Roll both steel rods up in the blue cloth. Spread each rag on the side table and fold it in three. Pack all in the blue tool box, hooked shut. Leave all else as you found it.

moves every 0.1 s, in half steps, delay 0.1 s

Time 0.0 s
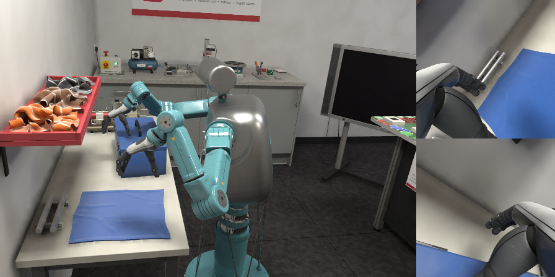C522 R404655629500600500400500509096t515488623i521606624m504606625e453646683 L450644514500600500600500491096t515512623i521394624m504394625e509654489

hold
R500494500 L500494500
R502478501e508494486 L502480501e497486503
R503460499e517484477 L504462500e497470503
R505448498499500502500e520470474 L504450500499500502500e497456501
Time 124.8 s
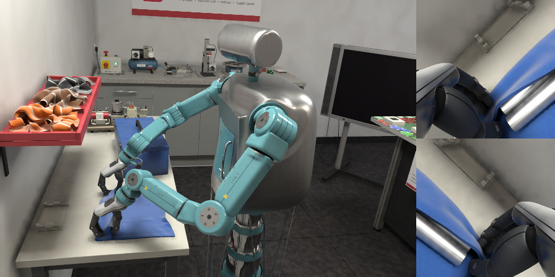C522 R414691559500600500402500480018t515529624i521560625m504563625e469631630 L427691496500600500598500519024t516472624i521432625m504434625e512648460

Rt500505500i500495500m500495500 Lt500496500i500503500m500504500
R504504502t500505500i500494500m500495500 Li500504500m500504500
R504504502t500505500i500493500m500495500 L502502501t499497500i500504500m500504500
Rt500505500i500493499m500495500 Lt499497500i500504500m500504500
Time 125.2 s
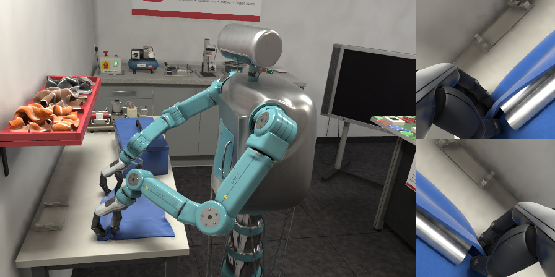C522 R415691559500600500402500481008t516533625i521557626m504557625e469631630 L427691496500600500598500519016t516469624i521436625m504438625e513648460

Rt500505500i500491498m500495500 L503502499t500496500i500504500m500504500
Rt499506500m500495500 Lt500496500i500504500m500504500
Rt500507500i500496499m500494500 Lt500496500i500504500m500504500
Rt500503499m500494499 L500502500t500496500i500505500m500504500
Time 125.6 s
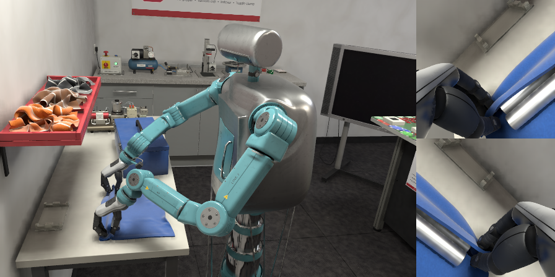C522 R415691559500600500402500481002t515536626i522553626m504552626e469631630 L428691496500600500598500519008t515465624i521440625m504443625e513649460

Rt500509497i499493497m500497498 Lt500496500i500505500m500505500
R502504501t501515495i498488496m500495497 Lt500495500i500505500m500505500
Rt501521493i498485494m500494496 Lt500494500i500506500m500505500
Rt502522493i498484494 Lt500493499i500507499m500506499
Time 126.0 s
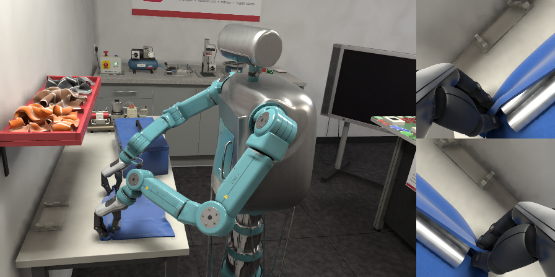C522 R415691559500600500402500481000t515537625i521552626m504551626e469631630 L428691496500600500598500519003t515463625i521444626m504446626e513649460

Lt500497499i500508499m500502499
R502502501 L503502499500500500500t500492497i499505498m500503498
R504498502499500502500 L503500499499500502500t501486496i499508497m501505498
R504494502t502521492 L503496499t501480493i498511495m501506497
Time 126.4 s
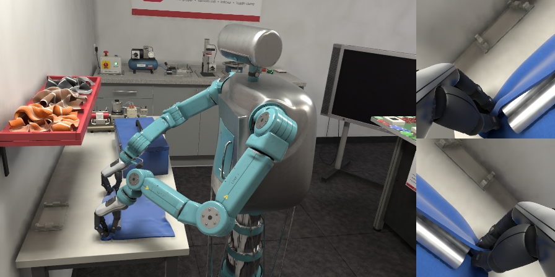C522 R415690559500600500402500481000t515537626i521552626m503551625e469631630 L428690496500600500598500519002t515464626i522447626m504448626e513649460

R505492502498500504500 L504490500500500504500t502478493i499513495m501507497
R505488502499500506500 L506488501499500506500
R507486503499500508500 L506486501499500508500
R510488502499500506500 L508488501499500508500
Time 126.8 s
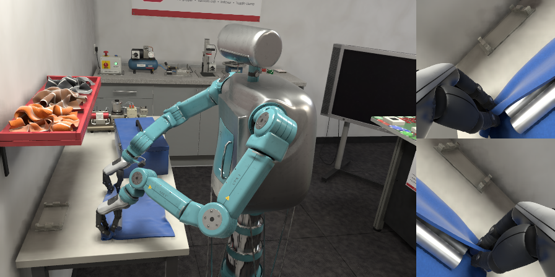C522 R416688559496600499402496480000t515537626i520552626m503550625e470631632 L429688496496600499598504519000t516461625i523447626m504448626e514649459

R510490502499500506500 L510490502499500508500
R511492500499500508500 L512492503499500508500i497513495
R514494504499500508500 L514492504499500508500
R516496503498500505500 L514494504498500505500
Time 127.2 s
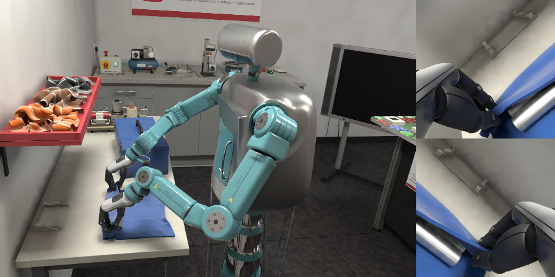C522 R418686560491600498402491481000t515537626i520551626m503550625e471631634 L431686496490600498598510519000t516461625i522447626m504448626e517650458

R514496502498500505500 L513496501498500504500
R510498502 L510498502498500504500
R505500502501500503500 L508500501
R504500502
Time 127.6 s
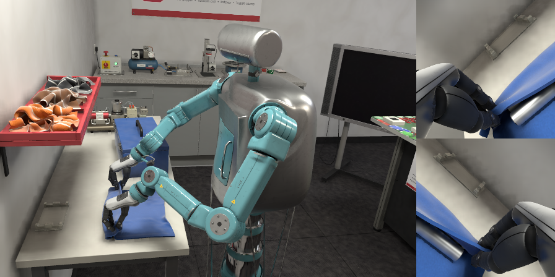C522 R420686560488599497403487481000t515537626i520552626m503550625e473632636 L433686497487599497597513519000t515461625i522447626m504448626e520651457

hold
hold
L500500500
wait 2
R498498499 L498498499
R494494499 L496494500
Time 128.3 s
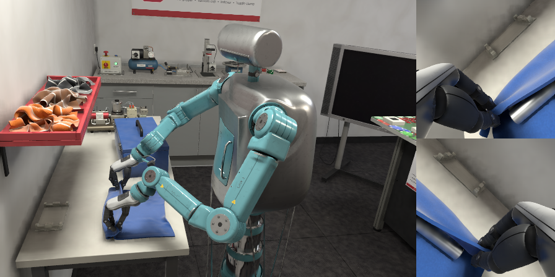C522 R421686561487599497403487481000t515537626i520552626m503550625e473632637 L433686497487599497597513519000t515461625i522447626m504448626e520651457

R490488498499500497500 L492488499501500498500
R488484497500500496500 L488484497502500496500
R487480499502500495500 L486480496502500495500
R487476501502500495500 L488476497502500495500
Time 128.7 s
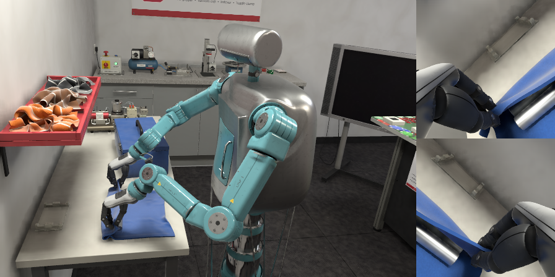C522 R419683560489599497403489481000t515537626i520551626m503550625e472631636 L432683496489599498597511519000t515461625i522447626m504448626e519650457

R489476500501500494500 L491476496502500495500
R491476500501500494500 L493476497502500495500
R494474499 L493474497501500494500
R494474499502500496500 L495474498500500496500
